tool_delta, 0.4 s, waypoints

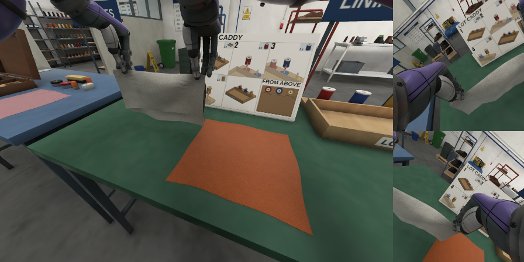R 4 79 345, 2 100 7, 29 -7 95, 0, tips 15 37 125, 21 50 126, 4 52 126, -12 47 121. L -200 79 407, 1 100 7, -29 7 -95, 0, tips 14 -38 126, 20 -52 126, 3 -49 126, -13 -47 122. Base. Camera 269, 0 60 80, 100 0 0

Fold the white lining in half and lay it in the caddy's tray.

R424534491499500493500t502522492i499488495m501494497r500500500 L577479490502500493500t503476491i500513495m501506497r500500500 B500500500
